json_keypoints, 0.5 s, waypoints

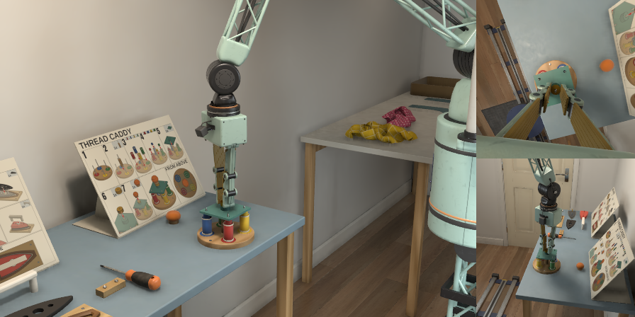R 551 530 124, 0 0 -100, 92 -40 0, 26. Base. Camera -423 1753 713, 58 -76 -29, -80 -60 -1
{"arm": {"points": [551.4, 529.9, 243.8, 530.0, 539.0, 123.9, 572.0, 520.5, 123.8]}, "base": [0.0, 0.0, 0.000]}

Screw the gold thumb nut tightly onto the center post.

{"arm": {"points": [551.4, 529.8, 243.8, 524.7, 545.4, 123.9, 577.4, 514.3, 123.8]}, "base": [0.0, 0.1, 0.000]}
